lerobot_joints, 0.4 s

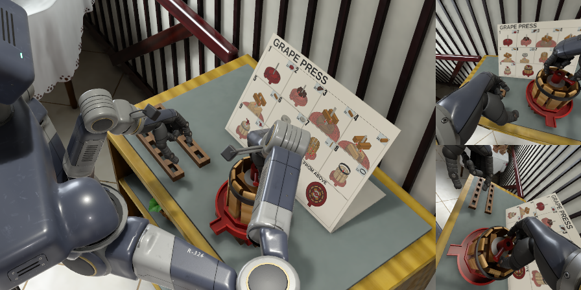R joints 53 95 -88 95 112 -59 -30, 487 -139 193, 0 0 -100, 39 92 0, 36, tips 14 11 124, 15 80 125, 6 44 74, -10 41 66, -21 39 60. L joints -57 27 6 130 -39 -115 60, 374 -3 205, 25 -43 -87, -86 -50 0, 33, tips 15 -14 124, 15 -80 125, 6 -44 74, -9 -40 66, -21 -39 59. Torso joints 600. Base. Camera -27 -725 1143, 38 55 -75, 82 -57 0
{"right_j1.pos": 53.3, "right_j2.pos": 94.6, "right_j3.pos": -87.9, "right_j4.pos": 94.7, "right_j5.pos": 112.2, "right_j6.pos": -58.8, "right_j7.pos": -30.4, "right_grip.pos": 37, "right_thumb_x.pos": 14.0, "right_thumb_y.pos": 11.3, "right_thumb_z.pos": 124.4, "right_index_x.pos": 15.4, "right_index_y.pos": 80.3, "right_index_z.pos": 125.5, "right_middle_x.pos": 5.9, "right_middle_y.pos": 43.9, "right_middle_z.pos": 74.4, "right_ring_x.pos": -10.1, "right_ring_y.pos": 40.5, "right_ring_z.pos": 66.3, "right_little_x.pos": -21.5, "right_little_y.pos": 38.9, "right_little_z.pos": 60.0, "left_j1.pos": -57.0, "left_j2.pos": 27.3, "left_j3.pos": 6.4, "left_j4.pos": 130.0, "left_j5.pos": -39.2, "left_j6.pos": -115.2, "left_j7.pos": 59.9, "left_grip.pos": 35, "left_thumb_x.pos": 15.1, "left_thumb_y.pos": -13.6, "left_thumb_z.pos": 124.0, "left_index_x.pos": 15.2, "left_index_y.pos": -80.2, "left_index_z.pos": 125.3, "left_middle_x.pos": 6.1, "left_middle_y.pos": -43.6, "left_middle_z.pos": 74.3, "left_ring_x.pos": -9.5, "left_ring_y.pos": -40.3, "left_ring_z.pos": 65.7, "left_little_x.pos": -21.2, "left_little_y.pos": -38.7, "left_little_z.pos": 59.3, "t1.pos": 600.1, "forward.pos": 0.0, "left.pos": 0.0, "turn_left.pos": 0.0}

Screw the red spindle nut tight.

{"right_j1.pos": 55.4, "right_j2.pos": 99.4, "right_j3.pos": -91.5, "right_j4.pos": 101.5, "right_j5.pos": 103.3, "right_j6.pos": -50.1, "right_j7.pos": -7.3, "right_grip.pos": 37, "right_thumb_x.pos": 17.1, "right_thumb_y.pos": 12.6, "right_thumb_z.pos": 124.4, "right_index_x.pos": 13.3, "right_index_y.pos": 83.3, "right_index_z.pos": 125.5, "right_middle_x.pos": 5.9, "right_middle_y.pos": 43.9, "right_middle_z.pos": 74.4, "right_ring_x.pos": -10.1, "right_ring_y.pos": 40.6, "right_ring_z.pos": 66.3, "right_little_x.pos": -21.2, "right_little_y.pos": 38.9, "right_little_z.pos": 60.1, "left_j1.pos": -57.0, "left_j2.pos": 26.7, "left_j3.pos": 6.5, "left_j4.pos": 130.0, "left_j5.pos": -38.9, "left_j6.pos": -114.8, "left_j7.pos": 60.3, "left_grip.pos": 35, "left_thumb_x.pos": 14.8, "left_thumb_y.pos": -14.0, "left_thumb_z.pos": 124.0, "left_index_x.pos": 15.3, "left_index_y.pos": -80.4, "left_index_z.pos": 125.4, "left_middle_x.pos": 6.1, "left_middle_y.pos": -43.6, "left_middle_z.pos": 74.4, "left_ring_x.pos": -9.6, "left_ring_y.pos": -40.4, "left_ring_z.pos": 65.0, "left_little_x.pos": -21.0, "left_little_y.pos": -38.6, "left_little_z.pos": 59.3, "t1.pos": 602.2, "forward.pos": -0.1, "left.pos": 0.1, "turn_left.pos": 0.0}
